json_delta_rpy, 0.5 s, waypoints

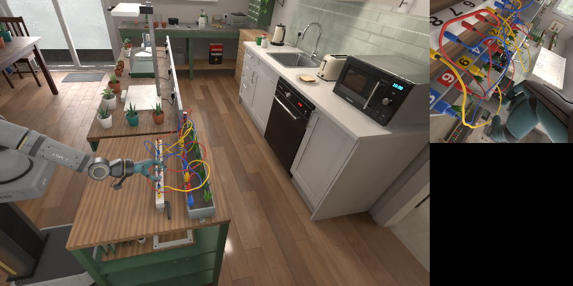R 665 -189 995, 82 -47 -34, 51 86 4, 13, tips 14 22 91, 14 57 92, 6 37 62. Base. Camera 696 -751 1595, 21 75 -63, 97 -22 6

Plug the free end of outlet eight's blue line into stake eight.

{"arm": {"position": {"x": -33.1, "y": 18.7, "z": 55.1}, "rotation": {"roll": 0.2, "pitch": 0.1, "yaw": 0.1}, "grip": 0.15, "thumb": {"thumb_x": 0.1, "thumb_y": 0.1, "thumb_z": 0.0}, "index": {"index_x": 0.3, "index_y": 0.8, "index_z": 0.2}, "middle": {"middle_x": 0.0, "middle_y": 0.0, "middle_z": 0.1}}, "base": {"forward": 0.0, "left": 0.2, "turn_left": 0.0}}
